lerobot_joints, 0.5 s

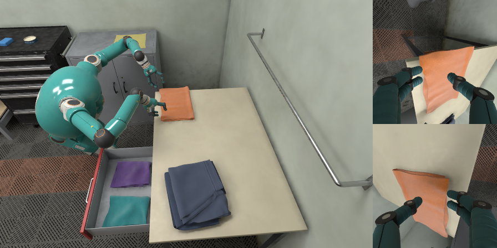R joints 108 78 -58 121 78 -72 -113, 565 -146 873, 48 26 -84, -87 0 -49, 48, tips 0 -33 145, 12 31 146, -12 32 146. L joints 110 77 -60 124 75 -75 -108, 553 143 875, 49 -21 -84, 86 1 51, 48, tips 0 33 145, 12 -32 146, -12 -32 147. Torso joints 301. Base. Camera 657 -1112 1802, 5 67 -74, 100 -8 0
{"right_j1.pos": 107.5, "right_j2.pos": 78.0, "right_j3.pos": -58.2, "right_j4.pos": 120.7, "right_j5.pos": 77.8, "right_j6.pos": -71.7, "right_j7.pos": -112.5, "right_grip.pos": 38, "right_thumb_x.pos": 0.0, "right_thumb_y.pos": -33.5, "right_thumb_z.pos": 145.2, "right_index_x.pos": 11.5, "right_index_y.pos": 31.5, "right_index_z.pos": 146.5, "right_middle_x.pos": -11.5, "right_middle_y.pos": 31.6, "right_middle_z.pos": 146.4, "left_j1.pos": 109.6, "left_j2.pos": 77.3, "left_j3.pos": -59.6, "left_j4.pos": 123.7, "left_j5.pos": 75.5, "left_j6.pos": -75.1, "left_j7.pos": -107.6, "left_grip.pos": 38, "left_thumb_x.pos": 0.0, "left_thumb_y.pos": 33.4, "left_thumb_z.pos": 145.3, "left_index_x.pos": 11.5, "left_index_y.pos": -32.3, "left_index_z.pos": 146.5, "left_middle_x.pos": -11.5, "left_middle_y.pos": -32.0, "left_middle_z.pos": 146.7, "t1.pos": 301.4, "forward.pos": 0.0, "left.pos": 0.0, "turn_left.pos": 0.0}

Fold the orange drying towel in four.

{"right_j1.pos": 110.3, "right_j2.pos": 78.3, "right_j3.pos": -58.1, "right_j4.pos": 119.7, "right_j5.pos": 80.6, "right_j6.pos": -73.2, "right_j7.pos": -113.4, "right_grip.pos": 38, "right_thumb_x.pos": 0.0, "right_thumb_y.pos": -33.6, "right_thumb_z.pos": 145.2, "right_index_x.pos": 11.5, "right_index_y.pos": 32.3, "right_index_z.pos": 146.2, "right_middle_x.pos": -11.5, "right_middle_y.pos": 32.5, "right_middle_z.pos": 146.2, "left_j1.pos": 111.6, "left_j2.pos": 77.5, "left_j3.pos": -58.4, "left_j4.pos": 122.8, "left_j5.pos": 78.2, "left_j6.pos": -77.0, "left_j7.pos": -108.6, "left_grip.pos": 39, "left_thumb_x.pos": 0.0, "left_thumb_y.pos": 33.4, "left_thumb_z.pos": 145.2, "left_index_x.pos": 11.5, "left_index_y.pos": -32.5, "left_index_z.pos": 146.2, "left_middle_x.pos": -11.5, "left_middle_y.pos": -32.6, "left_middle_z.pos": 146.4, "t1.pos": 302.2, "forward.pos": 0.0, "left.pos": 0.0, "turn_left.pos": 0.0}
